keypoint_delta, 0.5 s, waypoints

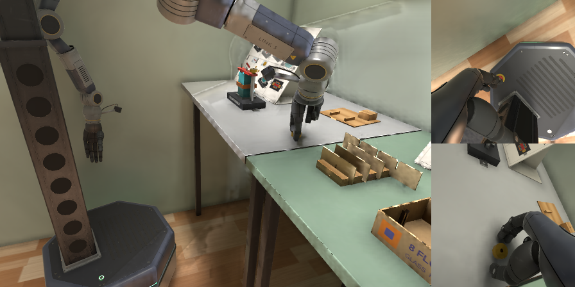R 225 292 684, 0 100 -1, 25 1 97, 44, tips 15 17 124, 24 76 125, 6 76 125, -10 41 66, -22 40 59. L -480 545 1007, 26 69 -68, 40 -72 -57, 96, tips 15 12 123, 21 -106 124, 4 -106 125, -13 -107 122, -28 -104 102. Base. Camera 1109, 1 43 90, 100 -1 0

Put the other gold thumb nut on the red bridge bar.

R500500500506500525494500475t500511500i500488500m500487500l500500499 L500500500 B500500500
